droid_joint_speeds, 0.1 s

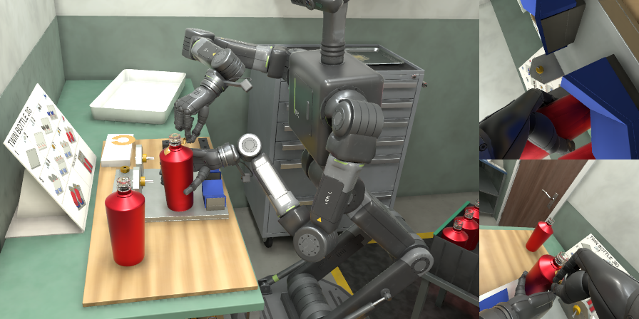R joints 103 24 -85 124 54 -78 75, 416 47 219, 18 10 -98, 85 49 21, 0, tips 14 34 124, 17 47 124, 6 44 69, -10 41 61, -21 40 55. L joints 16 8 -46 129 -37 -77 -39, 453 78 99, 74 58 -34, -60 80 5, 71, tips 17 -3 125, 21 -92 128, 5 -86 126, -13 -90 121, -28 -101 104. Torso joints 248. Base. Camera 554 1194 762, -21 -86 -46, -98 21 5

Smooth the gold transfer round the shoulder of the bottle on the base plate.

[-0.02, 0.18, 0.03, -0.03, 0.16, 0.23, -0.38, 1.00, 0.000, 0.000, 0.000, 0.000, 0.000, 0.000, 0.000, 0.000, 0.000, 0.000, 0.000, 0.000, 0.000, 0.000, 0.000, 0.00, 0.00, 0.00, 0.00, 0.00, 0.00, 0.00, 0.43, 0.000, 0.000, 0.000, 0.000, 0.000, 0.000, 0.000, 0.000, 0.000, 0.000, 0.000, 0.000, 0.000, 0.000, 0.000, 0.000, 0.000, 0.000, 0.00]
